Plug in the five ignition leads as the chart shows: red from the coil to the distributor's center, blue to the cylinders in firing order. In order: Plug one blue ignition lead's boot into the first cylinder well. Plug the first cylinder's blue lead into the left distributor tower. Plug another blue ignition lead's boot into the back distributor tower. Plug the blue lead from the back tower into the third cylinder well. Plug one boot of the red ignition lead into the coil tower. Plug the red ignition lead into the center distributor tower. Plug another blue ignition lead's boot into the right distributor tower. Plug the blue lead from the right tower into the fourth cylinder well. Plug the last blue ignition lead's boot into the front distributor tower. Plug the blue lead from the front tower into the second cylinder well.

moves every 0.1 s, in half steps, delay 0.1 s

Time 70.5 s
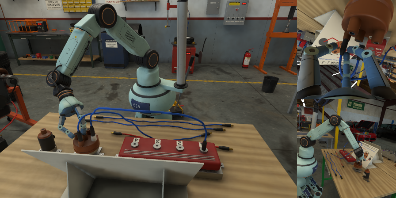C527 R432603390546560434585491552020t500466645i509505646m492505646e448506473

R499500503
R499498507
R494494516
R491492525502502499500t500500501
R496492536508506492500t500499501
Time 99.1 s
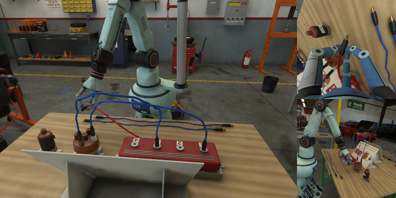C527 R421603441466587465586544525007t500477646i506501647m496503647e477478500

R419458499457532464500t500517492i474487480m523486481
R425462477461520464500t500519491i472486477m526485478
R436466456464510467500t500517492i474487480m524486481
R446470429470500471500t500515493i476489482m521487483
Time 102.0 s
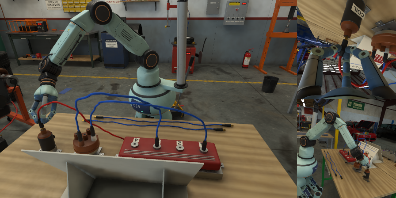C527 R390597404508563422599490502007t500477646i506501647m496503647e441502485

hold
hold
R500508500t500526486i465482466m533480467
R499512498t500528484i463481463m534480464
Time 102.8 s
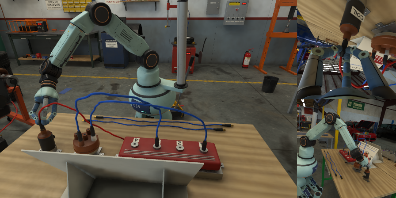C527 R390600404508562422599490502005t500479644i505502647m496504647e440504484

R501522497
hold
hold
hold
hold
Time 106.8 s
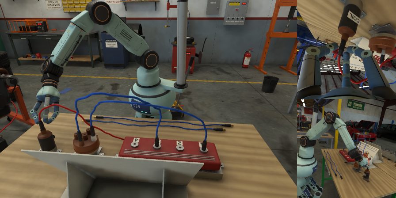C527 R390600408509563423599489502020t500467646i509505647m491505647e441502486

R540496559517516473500
R558500560524522464500
R578506551531528456500
R596510542538532451500
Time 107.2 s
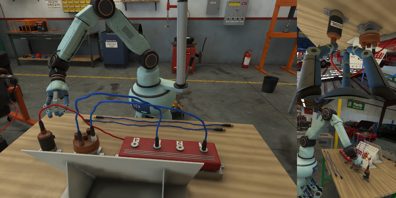C527 R399599420512569429595471488020t500466647i509505647m491505647e446495491

R608510530543534453500
R612510518545534457500
R616510507545532463500
R618510496543530469500
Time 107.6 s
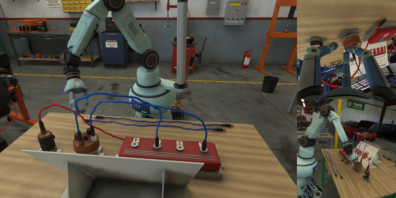C527 R422602427522581446573450454020t500466647i509505647m491505647e457488492

R617512485542528476500
R612514477541526483500
R604518469538524486500
R597524463531522491500
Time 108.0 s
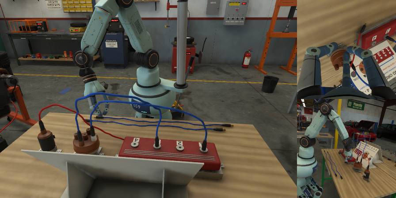C527 R447605425529590466551456426020t500466647i509505647m491505647e467485489

R581528459524518496500
R565530459517514499500
R548528464511508500500
R531526471506504499500
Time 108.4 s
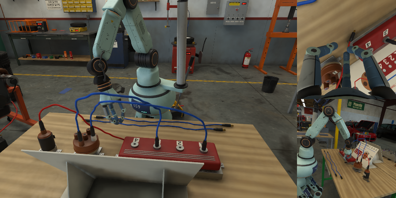C527 R465611417529593479538469413020t500466647i509505647m491505647e472487480

R516520480
R507514486
hold
hold
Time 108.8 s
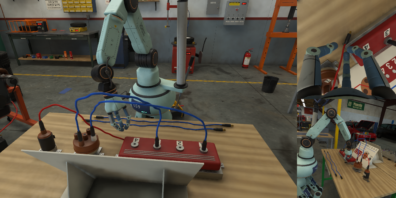C527 R470615412529594481536471411020t500466647i509505647m491505647e473491475

R500500500
hold
hold
R495504493
R490510487
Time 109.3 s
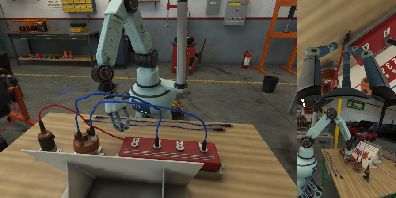C527 R470615412529594481536471411020t500466647i509505647m491505647e473491475

R484518477498500501500
R480522469
R482528473
R483528481
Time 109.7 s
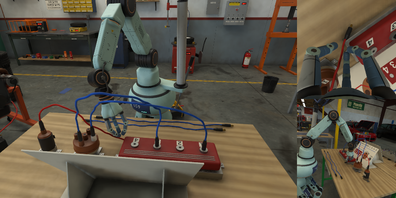C527 R466619406528594480536471412020t500466647i509505647m491505647e471495471

R489524494
R494518507
R502514519
R509510527
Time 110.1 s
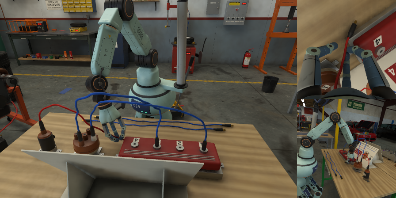C527 R464624406528594480536471412020t500466647i509505647m491505647e468498467

R515510526
R521512524
R524514520
R526514515
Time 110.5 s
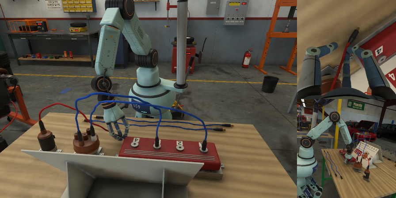C527 R468627411528594480536471412020t500466647i509505647m491505647e469497468

R525514513
R524512510
R518508506
R512506503
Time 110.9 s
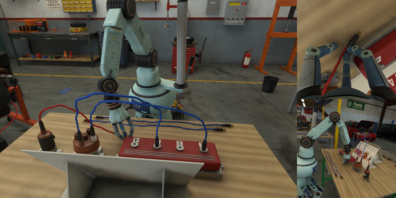C527 R473630414528594480536471411020t500466647i509505647m491505647e471497467

hold
R503502501
Ri500501500
hold
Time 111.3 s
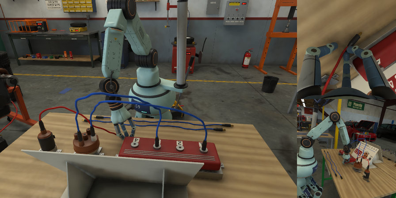C527 R474630414528594480536471411020t500466647i508505647m491505647e471497467

hold
hold
R501500497501508497500
R501500497503518492500
R503502497505526487500
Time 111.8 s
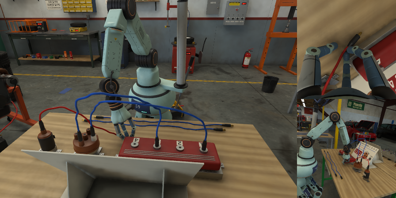C527 R474630414528594480534471411020t500466647i508505646m491505647e471497467

R505504496506534484500
R505504496506538482500
R505504496507540482500i501500501
R504502494507538482500
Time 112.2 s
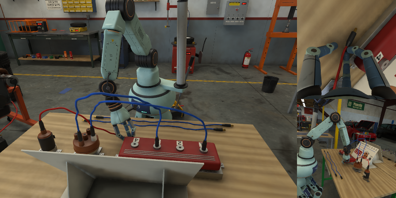C527 R475631413534591476508472404020t500466647i508505646m491505647e469499466

R504502494506536482500i500499500
R507504497503528488500m500501500
R513506499503518492500
R518506501502508495500
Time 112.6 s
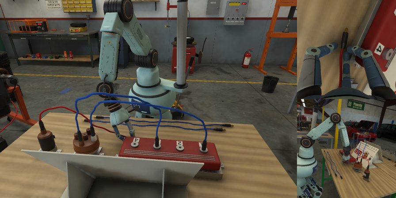C527 R476631412538588471480477405020t500466647i509505647m491505647e468500466

R519504503
R516502502
R511502500
R506502499
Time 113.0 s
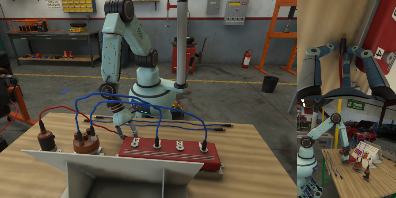C527 R480632412539587470476478405020t500466647i509505647m491505647e469500465

hold
hold
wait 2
Rt500506500i495497500m504497500
R498500501
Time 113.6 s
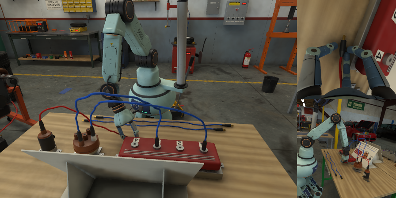C527 R481633412539587470476478405020t500467647i508505647m492505647e469500465

Rt500506500i495497500m505497500
R498500501t500506500i494497499m506497499
Rt500506500i494497499m507497499
Rt500509497i487494493m513493493
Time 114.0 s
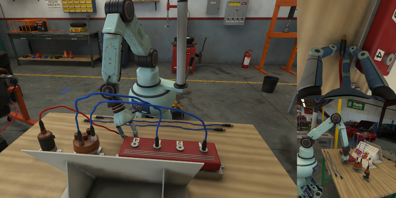C527 R480633412539587470476478405011t500473647i506502649m493503649e469500465

Rt500517493i477488484m522488484
Rt500523489i470484476m529484476
hold
Rm529484477
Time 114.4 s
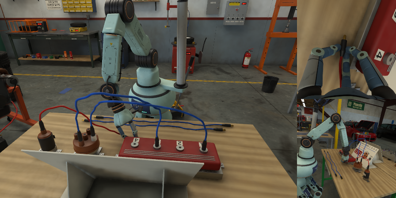C527 R480633412539587470476478405008t500476647i505501648m495502648e469500465

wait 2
R500498500
R500492500
R500480500
R497468499498498501500
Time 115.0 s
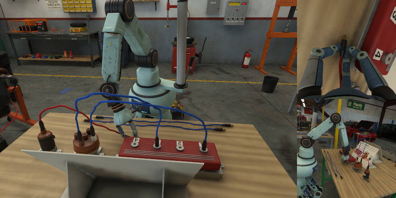C527 R480631412539587470476478405008t500476647i505501648m495502648e469500465

R496458500494492502500
R492454501491486504500
R487450501483476507500
R486450502478468509500
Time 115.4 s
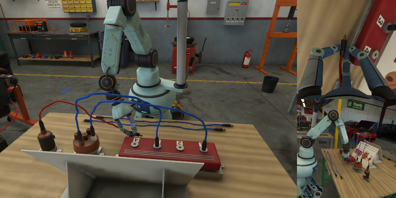C527 R479622412539586468485472405008t500476647i505501648m495502648e471494471

R481458502471460514500
R477464503466454517500
R477468503464452517500t500523489i469484475m530484475
R477468503463450520500i469484474
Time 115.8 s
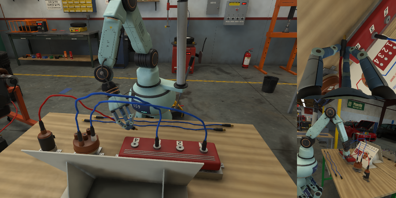C527 R475613413540583462518452414007t500476647i505501648m495502648e471489478

R475470502460450523500
R475470502461452525500m531483475
R476470504462452527500
R477468503461452530500
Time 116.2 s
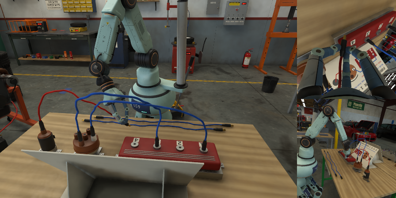C527 R470606413540579454555439443007t500476647i505501648m495502648e471487483

R477470503461454530500
R476470504459454532500
R472470501460456534500
R470470500462460533500
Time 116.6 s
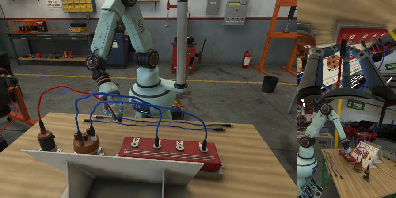C527 R464599414539574445582446485007t500476647i505501648m495502648e471484488

R461470495465466535500
R447472488467472536500
R431476481471478534500
R422480475474484531500
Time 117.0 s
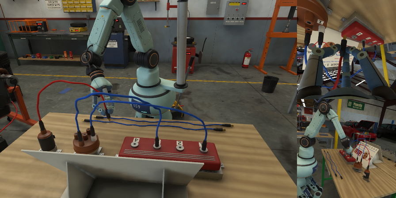C527 R454593412534569436594470517007t500476647i505501648m495502648e470483492

R419486467479490526500
R426496464483494522500
R442508461487498516500
R461516464492500512500
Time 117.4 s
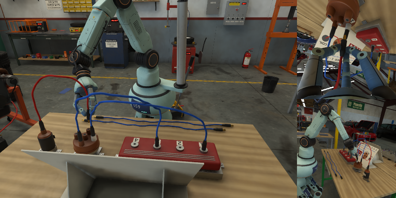C527 R437590405526565429596491527007t500476647i505501648m495502648e464486490

R482520468494500507500
R498522475
R504520483499500503500
R502514488
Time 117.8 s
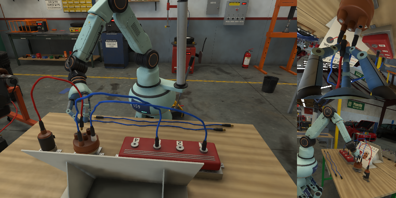C527 R434595399524564427596496528007t500476647i505501648m495502648e460490484

R502508495
hold
hold
hold
hold
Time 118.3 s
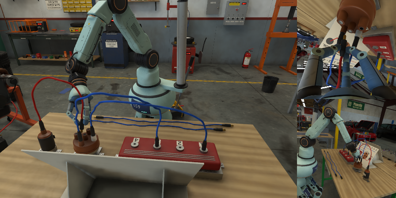C527 R434596398523564427596497528007t500476647i505501648m495502648e460491483

R500500500503500497500
R500502500506500493500
R498504501509500490500
R498504501513500486500
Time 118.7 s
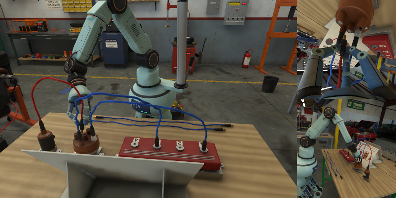C527 R434596398526565429596493528007t500476647i505501648m495502648e459491483

R496504502515500483500
R498506501513498484500
R498506501510498487500
R497504499506500493500
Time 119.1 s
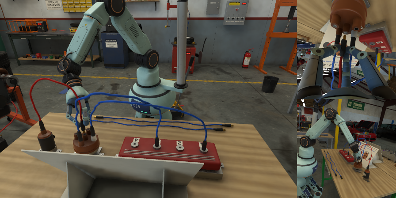C527 R434597398534568435594479527007t500476647i505501648m495502648e457494481

R500504500
R500506500
R500508500
R500510500
